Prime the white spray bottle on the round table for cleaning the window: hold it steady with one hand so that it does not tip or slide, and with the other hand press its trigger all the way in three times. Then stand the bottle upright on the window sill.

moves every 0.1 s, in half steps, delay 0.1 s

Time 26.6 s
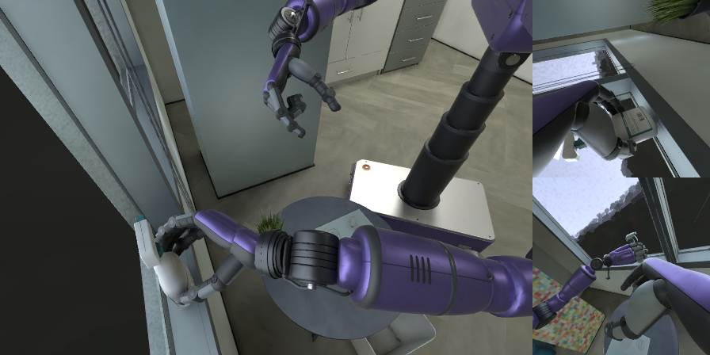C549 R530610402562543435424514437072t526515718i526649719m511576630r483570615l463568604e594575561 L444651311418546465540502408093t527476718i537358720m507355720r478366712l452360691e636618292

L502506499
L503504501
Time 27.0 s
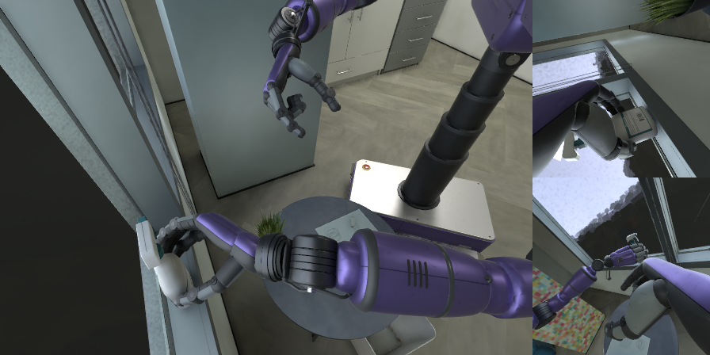C549 R530610402562543435424514437072t526515718i526649719m511576630r483570615l463568604e594575561 L443653311417545465539502408093t526476718i537358720m507355720r478366712l452360691e636617292

L504512499
R504498499 L504494499
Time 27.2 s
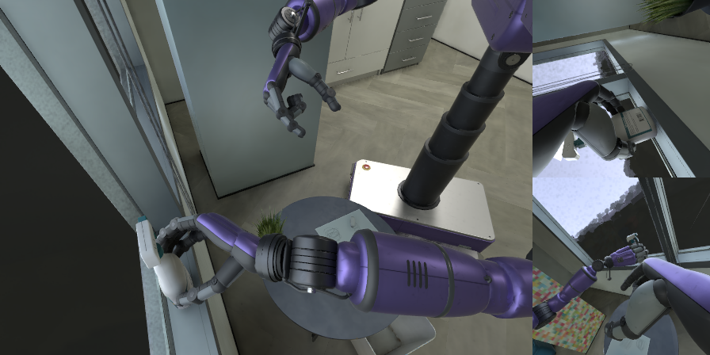C549 R530610402562543435424514437072t526515718i526649719m511576630r483570615l463568604e594575561 L443654311417544465539502408093t524476718i537359720m507355720r478366712l452360691e636617292

hold
hold
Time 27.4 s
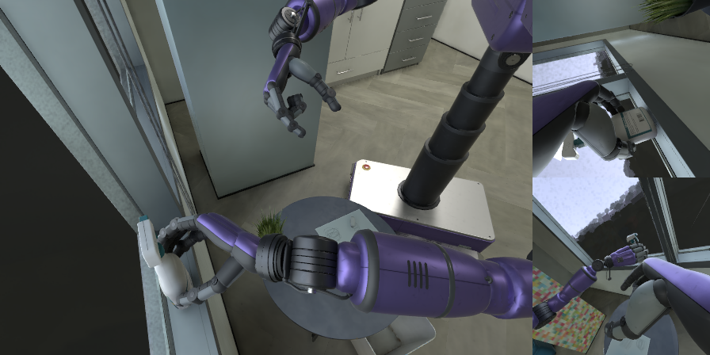C549 R530610402562543435424514437072t526515718i526649719m511576630r483570615l463568604e594575561 L444653311417545466539502408093t525476718i537359720m507355720r478366712l452360691e636617292

hold
hold
hold
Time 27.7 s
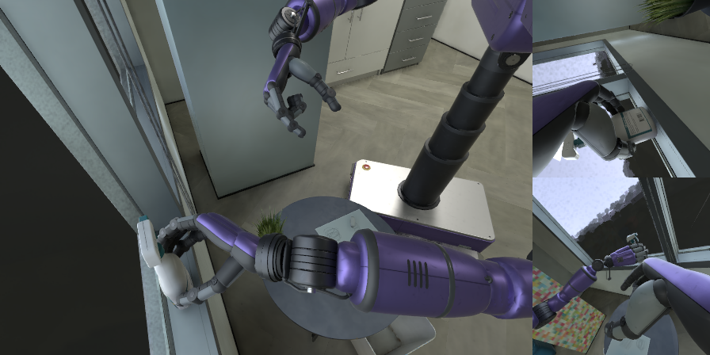C549 R530610402562543435424514437072t526515718i526649719m511576630r483570615l463568604e594575561 L444653311418545466539502408093t525476718i537359720m507355720r478366712l452360691e636617291

Lt501477498i500513499m500509499
Lt500495500i500503500m500502500r500501500
Lt500501500i500499500m500499500r500499500l500499500
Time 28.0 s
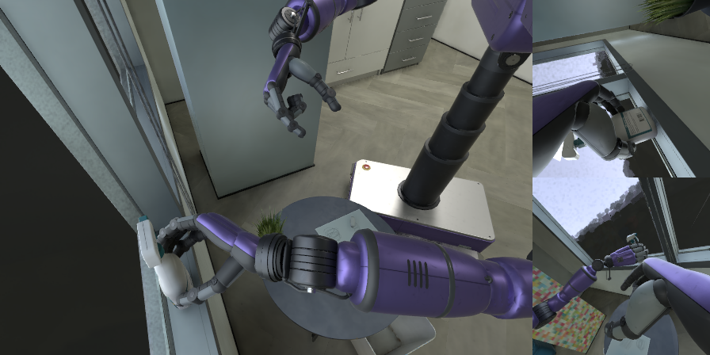C549 R530610402562543435424514437072t526515718i526649719m511576630r483570615l463568604e594575561 L444653311418545466539502408094t525477718i537358720m507355720r478366712l452360691e636617291

Lt499502500i500497500m500497500r500497500l500497500
L504496499t499503500i500496500m500496500r500495500l500496500
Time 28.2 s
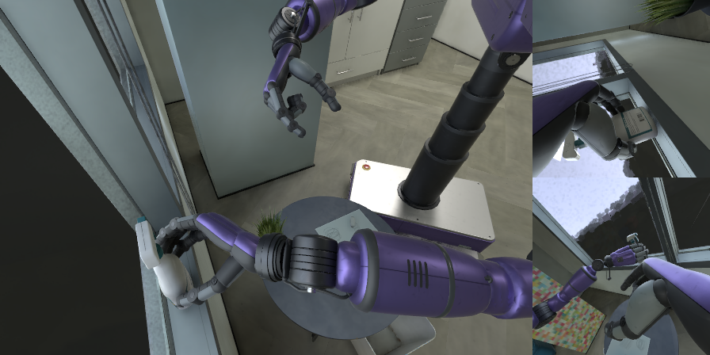C549 R530610402562543435424514437072t526515718i526649719m511576630r483570615l463568604e594575561 L443653311418545465539502408097t526479718i537357720m507354720r478365712l452360691e636617291

Lt499506500i500495500m500495500r500492500l500493500
R503498501 L512498504t500514500i500488500m500488500r500481500l501488500
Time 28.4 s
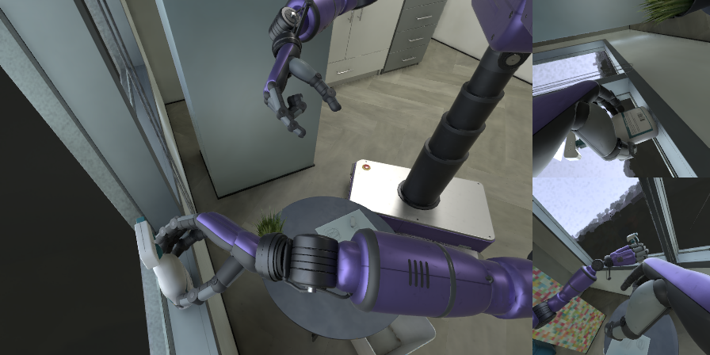C549 R530610402562543435424514437072t526515718i526649719m511576630r483570615l463568604e594575561 L444653311417545466539502408101t525480718i537355720m507351720r478362712l452356691e636617291

L524494508t501518500i500483500m500483500r500476500l501484498
L538490513i499487500m500489500r500482500
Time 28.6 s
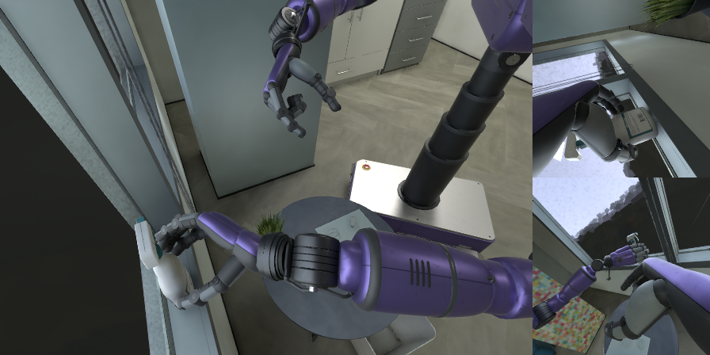C549 R530610402562543435424514437072t526515718i526649719m511576630r483570615l463568604e594575561 L445653311417545466539502408117t525489718i537347720m507344720r478350713l452347691e636617291

L547486519m500497499l500493498
L559484523t501501500l499494498
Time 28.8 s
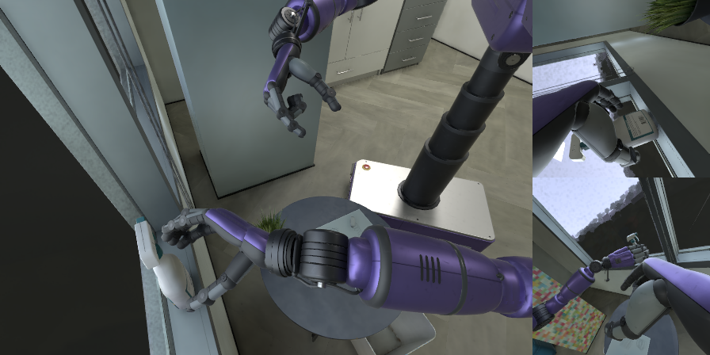C549 R530610403562543435424514436072t526515718i526649719m511576630r483570615l463568604e594575561 L449651313417545466539502408135t526498718i537338720m507336720r478338712l453340689e640618291

L568482529
L574478532e542530527
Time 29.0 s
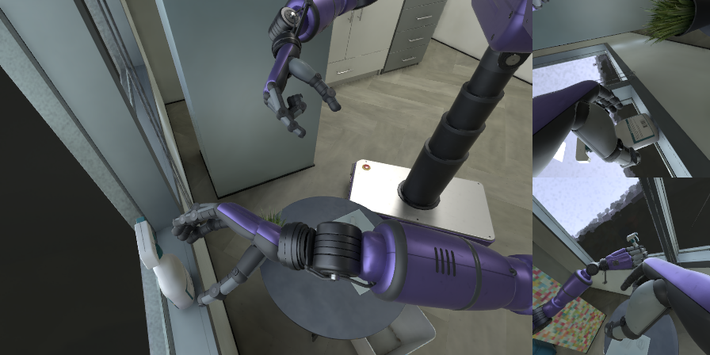C549 R530610402563543435424514436072t526515718i526649719m511576630r483570615l463568604e594575561 L454650315417545466539502408135t526499718i536338720m507337719r478337712l452337688e646619292

L576478531e544532531
L570480530e538528528
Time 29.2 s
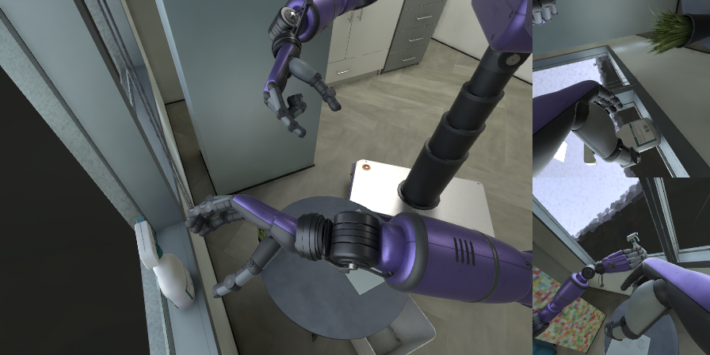C549 R530610403563543435424514436072t526515718i526649719m511576630r483570615l463568604e594575561 L464647320417544466539502408134t526498718i536338720m507337719r478337712l452335688e653621293

L560484525e527524526
L544488516e513518523
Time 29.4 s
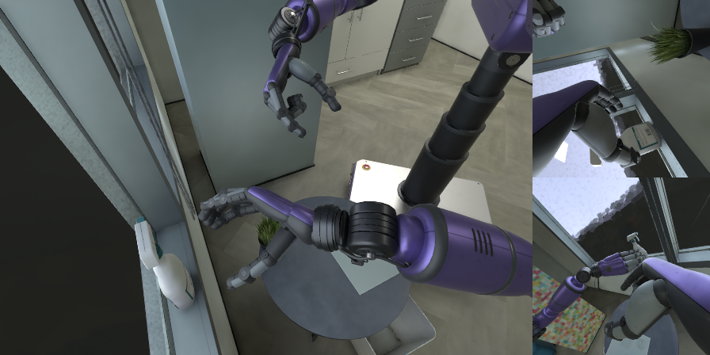C549 R530610403563543435424514436072t526515718i526649719m511576630r483570615l463568604e594575561 L470645322417544466539502408134t526498718i536338720m507337719r478337712l452335688e661623295

L528492510e498514516
L515496504e485512510
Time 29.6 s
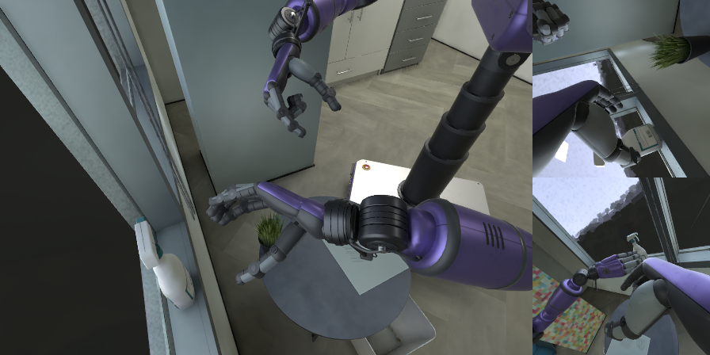C549 R530610403563543435424514436072t526515718i526649719m511576630r483570615l463568604e594575561 L476644325417544466539502408134t526498718i536338720m507337719r478337712l452335688e665624297

Le477510508
hold
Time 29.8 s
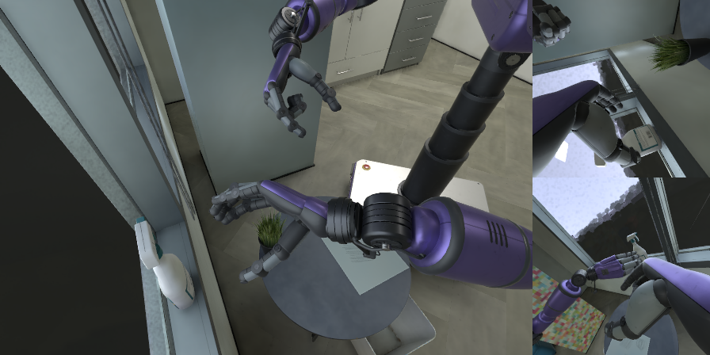C549 R530610403562543435424514437072t526515718i526649719m511576630r483570615l463568604e594575561 L477644325417544465539502408134t526498718i536338720m507337719r478337712l452335688e667624298

hold
hold
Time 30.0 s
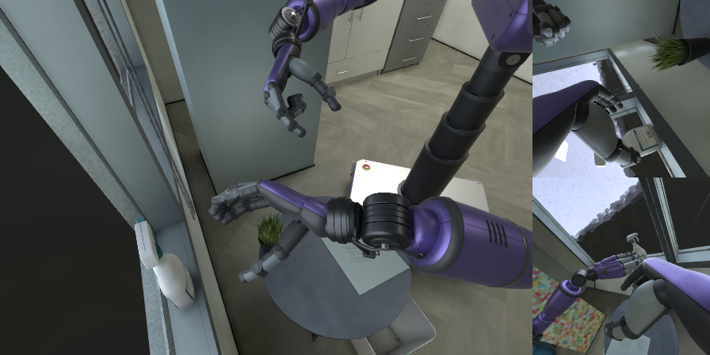C549 R530610403562543435424514437072t526515718i526649719m511576630r483570615l463568604e594575561 L477644325417545465539502408134t526498718i536338720m507337719r478337712l452335688e667624298

hold
hold
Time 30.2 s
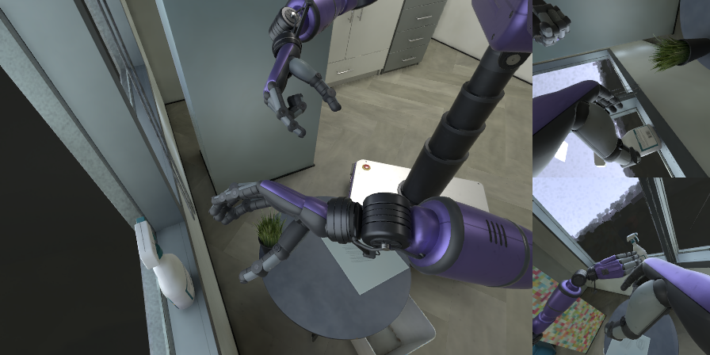C549 R530610402562543435424514437072t526515718i526649719m511576630r483570615l463568604e594575561 L477644325417545465539502408134t526498718i536338720m507337719r478337712l452335688e667624298

hold
hold
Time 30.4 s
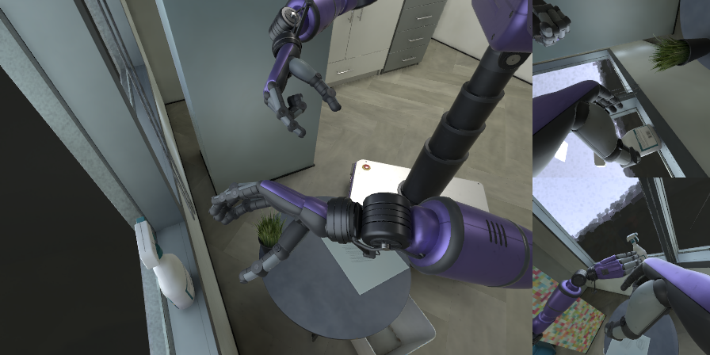C549 R530610403562543435424514437072t526515718i526649719m511576630r483570615l463568604e594575561 L477644325417545465539502408134t526498718i536338720m507337719r478337712l452335688e667624298

hold
hold
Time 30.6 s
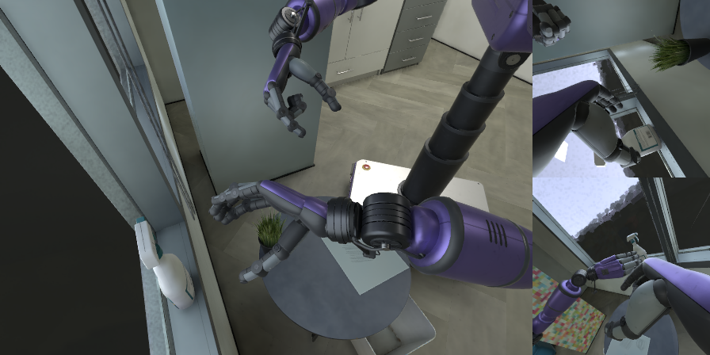C549 R530610403562543435424514437072t526515718i526649719m511576630r483570615l463568604e594575561 L477644325417545465539502408134t526498718i536338720m507337719r478337712l452335688e667624298

done
